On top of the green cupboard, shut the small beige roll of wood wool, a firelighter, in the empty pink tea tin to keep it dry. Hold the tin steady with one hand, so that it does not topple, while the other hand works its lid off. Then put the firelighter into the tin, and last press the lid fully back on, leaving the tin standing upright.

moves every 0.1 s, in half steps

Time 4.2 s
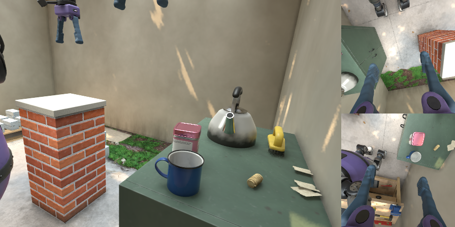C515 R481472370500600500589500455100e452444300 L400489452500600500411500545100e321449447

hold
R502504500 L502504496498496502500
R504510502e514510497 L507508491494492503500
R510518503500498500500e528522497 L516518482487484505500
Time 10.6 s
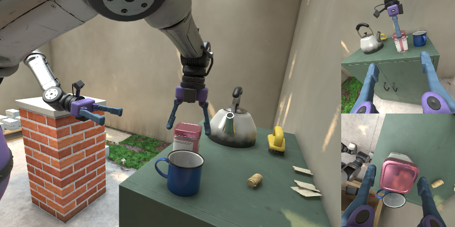C515 R517549385500600500597500474100e484474314 L457547404596516477476500403100e349494455

R500500500500500500460
hold
hold
hold
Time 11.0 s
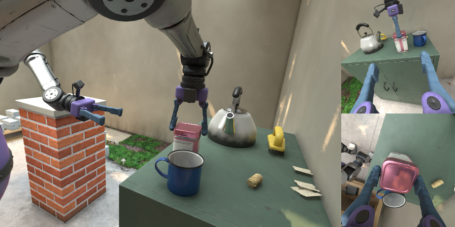C515 R517549385500600500597500474081e484474314 L457547404596516477476500403100e349494455

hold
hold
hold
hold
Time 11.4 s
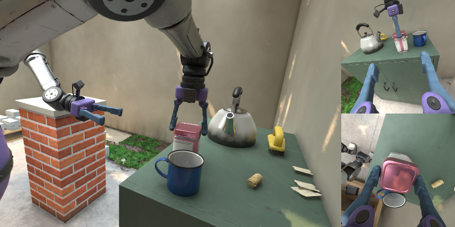C515 R517549385500600500597500474081e484474314 L457547404596516477476500403100e349494455

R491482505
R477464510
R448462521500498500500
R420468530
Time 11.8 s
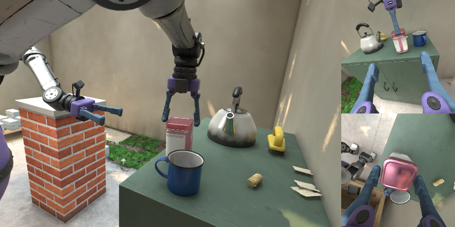C515 R508543388501600500597499475082e483471314 L457547404596516477476500403100e349494455

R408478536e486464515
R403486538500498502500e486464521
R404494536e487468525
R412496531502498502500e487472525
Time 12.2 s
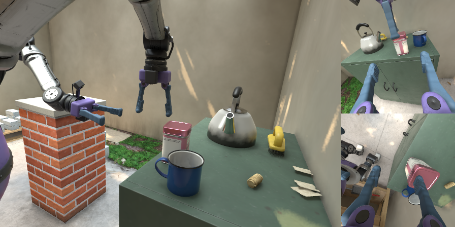C515 R490540395501600499597499476082e480463318 L457547404596516477476500403100e349494455

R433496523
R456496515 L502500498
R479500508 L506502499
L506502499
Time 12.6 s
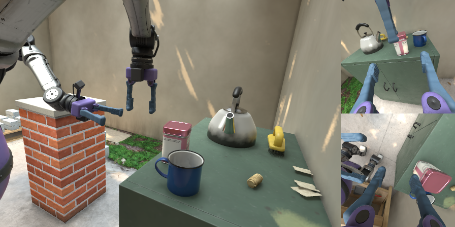C515 R479539398500600500597500476060e478459322 L457547403596516477476500403100e350495455

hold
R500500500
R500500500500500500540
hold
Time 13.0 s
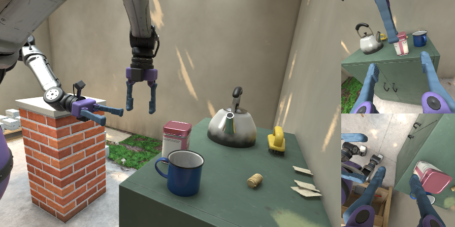C515 R479539398500600500597500476060e478459322 L458547403596516477476500403100e350495455

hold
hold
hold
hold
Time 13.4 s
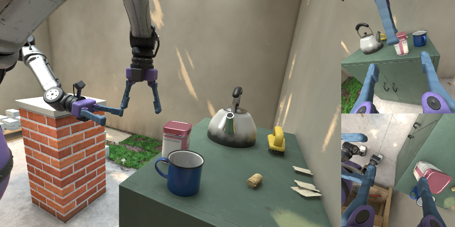C515 R479539398500600500597500476100e478459322 L458547403596516477476500403100e350495455

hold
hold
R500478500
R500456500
